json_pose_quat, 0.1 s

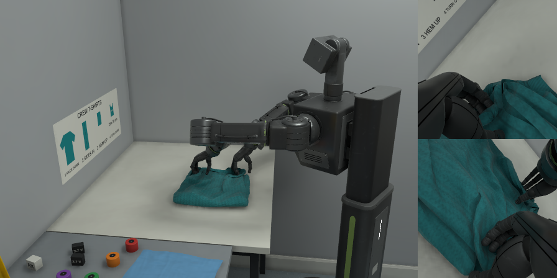R 421 39 32, -13 -13 -98, 70 70 -18, 36, tips 13 15 105, 18 63 105, 3 63 105, -10 64 102, -23 66 92. L 568 147 28, 4 1 -100, -93 -37 -4, 30, tips 13 -18 104, 17 -61 105, 3 -61 105, -10 -61 102, -23 -63 92. Base. Camera -593 1302 775, 65 -68 -34, -73 -69 -3
{"right": {"position": [0.421, 0.039, 0.032], "rotation": [0.034, -0.381, -0.920, 0.082], "gripper": 0.036, "thumb": [0.013, 0.015, 0.105], "index": [0.018, 0.063, 0.105], "middle": [0.003, 0.063, 0.105], "ring": [-0.010, 0.064, 0.102], "little": [-0.023, 0.066, 0.092]}, "left": {"position": [0.568, 0.147, 0.028], "rotation": [0.016, -0.828, 0.560, -0.012], "gripper": 0.030, "thumb": [0.013, -0.018, 0.104], "index": [0.017, -0.061, 0.105], "middle": [0.003, -0.061, 0.105], "ring": [-0.010, -0.061, 0.102], "little": [-0.023, -0.063, 0.092]}, "base": [0.000, 0.000, 0.000]}

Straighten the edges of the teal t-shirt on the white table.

{"right": {"position": [0.420, 0.038, 0.031], "gripper": 0.026, "thumb": [0.013, 0.021, 0.105], "index": [0.018, 0.058, 0.105], "middle": [0.003, 0.059, 0.105], "ring": [-0.010, 0.059, 0.102], "little": [-0.023, 0.061, 0.092]}, "left": {"position": [0.569, 0.147, 0.028], "gripper": 0.021, "thumb": [0.012, -0.022, 0.104], "index": [0.017, -0.056, 0.105], "middle": [0.003, -0.057, 0.105], "ring": [-0.010, -0.057, 0.102], "little": [-0.023, -0.058, 0.092]}, "base": [0.000, 0.000, -0.001]}
